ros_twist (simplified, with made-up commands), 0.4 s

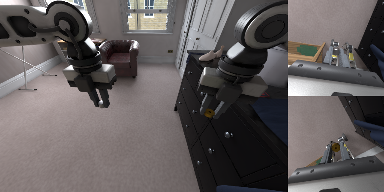R 345 -163 1085, 0 0 -100, -34 -94 0, 26. L 347 167 1086, -1 0 -100, -1 -100 0, 20. Base. Head 6 40. Camera 126 8 1314, 76 8 -64, 10 -99 0

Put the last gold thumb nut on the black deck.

right_twist: {linear: {x: 0.000, y: 0.000, z: 0.000}, angular: {x: 0.00, y: 0.00, z: 0.00}}
right_gripper: {position: 0.000}
left_twist: {linear: {x: 0.000, y: -0.001, z: 0.000}, angular: {x: 0.00, y: 0.00, z: 0.00}}
left_gripper: {position: 0.000}
cmd_vel: {linear: {x: 0.131, y: 0.006}, angular: {z: 0.189}}
head: {pan: 0.00, tilt: 0.00}
